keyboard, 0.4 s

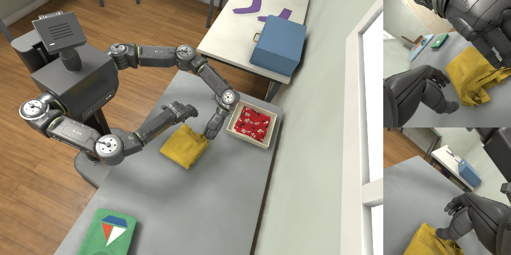R 66 893 629, 4 100 5, 59 -7 80, 41, tips 12 13 104, 17 66 105, 3 66 105, -10 67 102, -23 69 92. L 176 893 552, -2 100 -3, 58 4 82, 44, tips 12 -11 104, 18 -67 105, 3 -68 105, -11 -68 102, -23 -70 92. Base. Camera 1797, 8 84 54, 99 -10 0

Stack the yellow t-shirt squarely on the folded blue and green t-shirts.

R> a11 r6 s16 z9 L> a11 r6 s16 i1 l1 z6 little 0 0 -1
